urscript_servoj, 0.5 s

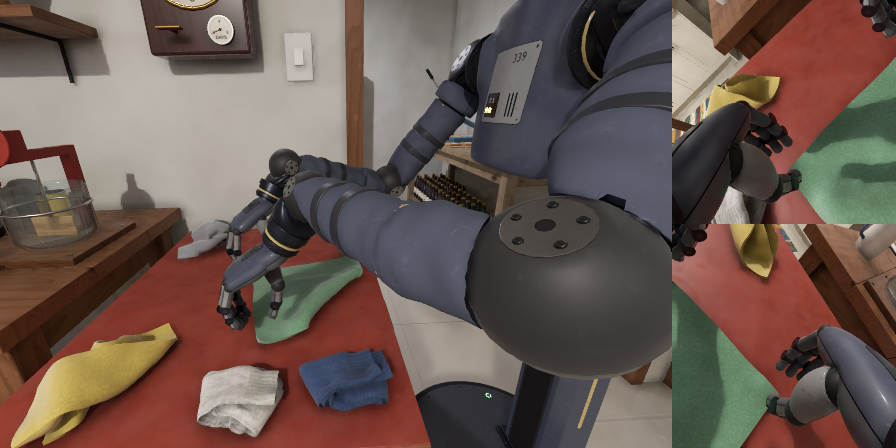R joints 32 13 -31 87 26 -73 1, 596 -81 850, -3 -2 -100, 87 49 -3, 29, tips 15 25 124, 21 69 126, 4 69 125, -12 69 121, -28 72 110. L joints 52 36 -75 103 27 -73 68, 544 118 849, -4 0 -100, -100 1 4, 29, tips 15 -25 124, 21 -69 125, 4 -69 125, -12 -69 122, -28 -72 109. Torso joints 734. Base. Camera 417 548 1161, -1 -94 -35, -100 2 -3
servoj([0.5544, 0.2240, -0.5398, 1.5215, 0.4497, -1.2778, 0.0258]) # right
rq_move(177) # right
set_thumb([0.015, 0.025, 0.124]) # right
set_index([0.021, 0.069, 0.126]) # right
set_middle([0.004, 0.069, 0.125]) # right
set_ring([-0.012, 0.069, 0.121]) # right
set_little([-0.028, 0.072, 0.110]) # right
servoj([0.9151, 0.6279, -1.3176, 1.7978, 0.4669, -1.2826, 1.1945]) # left
rq_move(178) # left
set_thumb([0.015, -0.025, 0.124]) # left
set_index([0.021, -0.069, 0.125]) # left
set_middle([0.004, -0.069, 0.125]) # left
set_ring([-0.012, -0.069, 0.122]) # left
set_little([-0.028, -0.072, 0.109]) # left
set_torso([0.734])
set_base([0.000, 0.000, 0.0000])

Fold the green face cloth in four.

servoj([0.5353, 0.2207, -0.5534, 1.4640, 0.4471, -1.2058, 0.0094]) # right
rq_move(176) # right
set_thumb([0.015, 0.024, 0.124]) # right
set_index([0.021, 0.069, 0.125]) # right
set_ring([-0.012, 0.070, 0.121]) # right
servoj([0.8762, 0.6105, -1.3330, 1.7442, 0.4209, -1.2283, 1.2026]) # left
set_ring([-0.012, -0.070, 0.122]) # left
set_base([0.000, 0.000, -0.0001])
